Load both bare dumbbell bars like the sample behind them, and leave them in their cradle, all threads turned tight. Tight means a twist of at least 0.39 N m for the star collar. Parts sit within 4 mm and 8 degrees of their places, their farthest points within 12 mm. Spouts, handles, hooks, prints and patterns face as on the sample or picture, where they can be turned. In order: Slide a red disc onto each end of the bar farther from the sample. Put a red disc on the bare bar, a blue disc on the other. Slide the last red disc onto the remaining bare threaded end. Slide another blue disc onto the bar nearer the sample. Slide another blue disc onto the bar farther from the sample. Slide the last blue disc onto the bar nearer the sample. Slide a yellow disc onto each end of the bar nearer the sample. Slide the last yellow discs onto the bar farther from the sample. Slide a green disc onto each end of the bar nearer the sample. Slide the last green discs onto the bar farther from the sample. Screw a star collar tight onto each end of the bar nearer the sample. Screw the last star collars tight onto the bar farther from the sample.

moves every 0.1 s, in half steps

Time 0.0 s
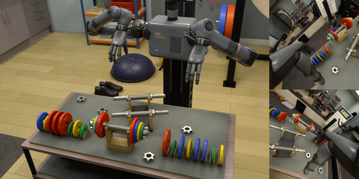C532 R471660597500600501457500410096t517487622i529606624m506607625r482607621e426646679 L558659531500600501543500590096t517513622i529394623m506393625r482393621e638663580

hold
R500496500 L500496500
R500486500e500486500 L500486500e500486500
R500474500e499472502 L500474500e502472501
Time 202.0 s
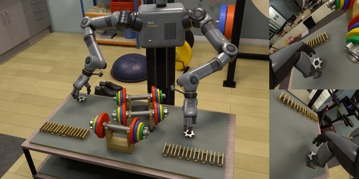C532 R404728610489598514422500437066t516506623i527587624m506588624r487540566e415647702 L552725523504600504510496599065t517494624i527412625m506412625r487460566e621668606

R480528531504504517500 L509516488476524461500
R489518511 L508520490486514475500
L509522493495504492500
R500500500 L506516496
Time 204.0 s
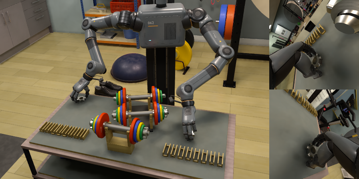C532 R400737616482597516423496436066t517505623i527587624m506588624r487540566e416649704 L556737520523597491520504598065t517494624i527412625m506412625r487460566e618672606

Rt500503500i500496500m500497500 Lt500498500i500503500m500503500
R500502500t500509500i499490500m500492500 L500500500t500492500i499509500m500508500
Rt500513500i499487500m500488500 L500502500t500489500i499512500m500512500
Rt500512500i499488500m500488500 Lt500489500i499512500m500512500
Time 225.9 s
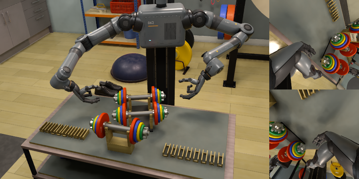C532 R431707579597504524495600502066t517506624i527588624m506587624r487540566e412661652 L555706580403514518496411545066t517494623i527413625m506412624r487460566e658657650

R479486499 L519486501
R492496499
R497500501
hold
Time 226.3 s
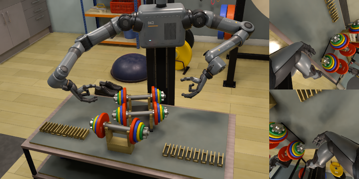C532 R429706579597504524495600502066t517506624i527588624m506587624r487540566e412660652 L556705580403514519496411545066t517494623i527413625m506412624r487460566e659654651

hold
hold
hold
hold
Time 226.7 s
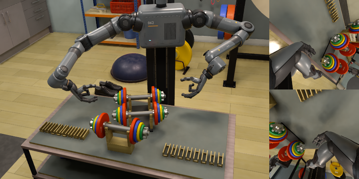C532 R429706579597504524495600502066t517506624i527588624m506587624r487540566e412660652 L556705580403514519496411545066t517494623i527413625m506412624r487460566e659655651

hold
hold
hold
hold
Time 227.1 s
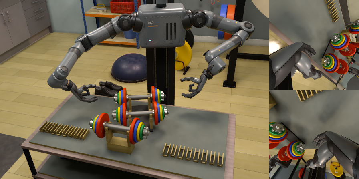C532 R429706579597504524495600502066t517506624i527588624m506587624r487540566e412660652 L556705580403514519496411545066t517494623i527413625m506412624r487460566e659655651

done
